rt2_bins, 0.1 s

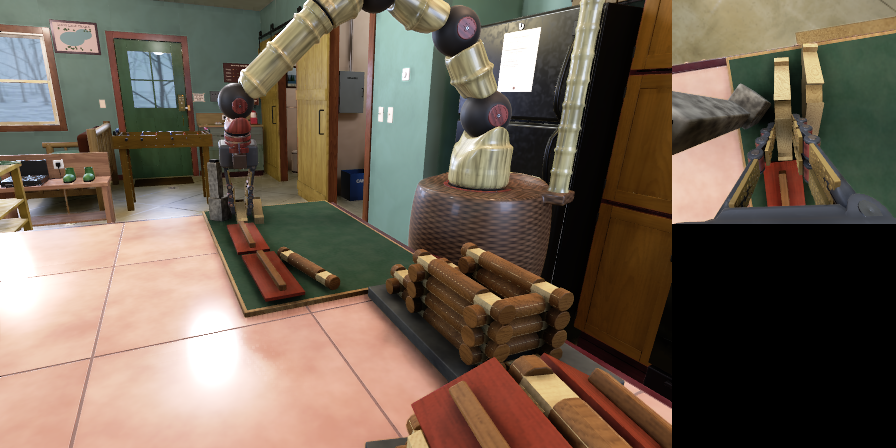R 552 -403 53, -11 -21 -97, -90 44 0, 24. Camera 1075 524 331, -66 -69 -30, -73 68 1

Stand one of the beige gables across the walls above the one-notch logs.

0 128 128 130 128 128 128 255
